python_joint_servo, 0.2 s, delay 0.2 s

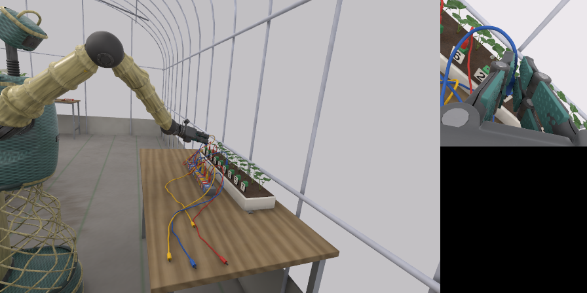R joints 132 27 30 108 11 40 111, 935 -149 236, 94 15 -31, 26 -91 34, 10. Torso joints 565. Base. Camera 486 -1358 498, 40 89 -23, 92 -39 10
arm.servo_j([2.298, 0.479, 0.530, 1.881, 0.183, 0.704, 1.942])
arm.gripper.move(0.010)
torso.move(0.565)
base.move(0.000, 0.000, 0.000)

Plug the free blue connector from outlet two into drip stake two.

arm.servo_j([2.070, 0.440, 0.695, 1.756, 0.067, 0.996, 2.145])
arm.gripper.move(0.000)
